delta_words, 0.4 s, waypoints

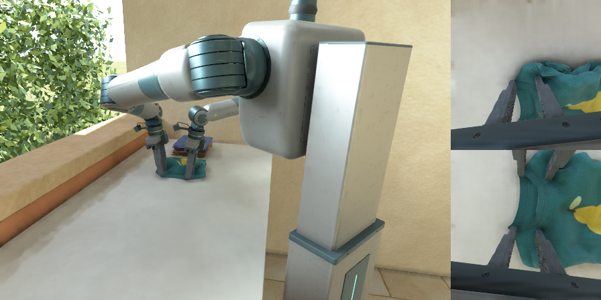R -137 517 1212, -15 99 3, 17 0 99, 38. L -256 516 1233, 15 99 -3, 17 0 99, 38. Base. Camera 1339, 1 32 95, 100 -3 0

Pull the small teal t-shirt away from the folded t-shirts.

R left 1 down 6 tipaway 0 L down 3 near 1 tipaway 0 B500500500
